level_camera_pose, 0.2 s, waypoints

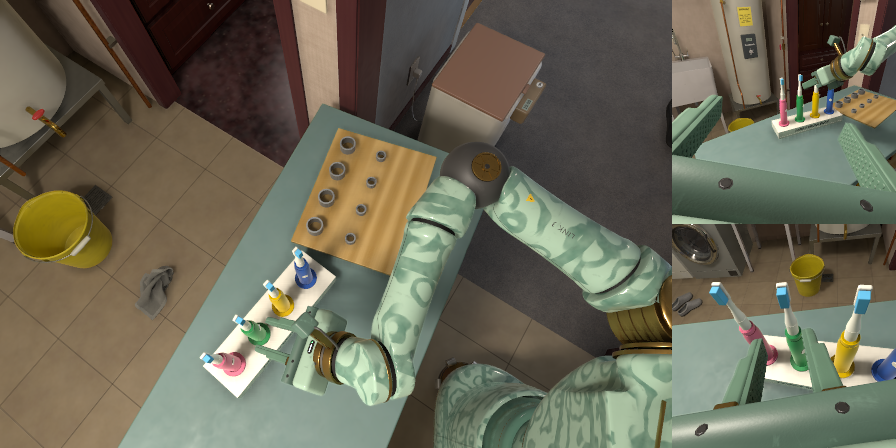R -125 707 83, -79 55 26, 32 0 95, 34. L 22 573 -332, -51 7 86, 84 28 47, 110. Base. Camera 1781, -3 93 36, 100 3 0
R469677271421555526532500595034 L506643167449507586584528547110 B500500500

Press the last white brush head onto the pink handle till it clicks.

R465680272426558534541500591034
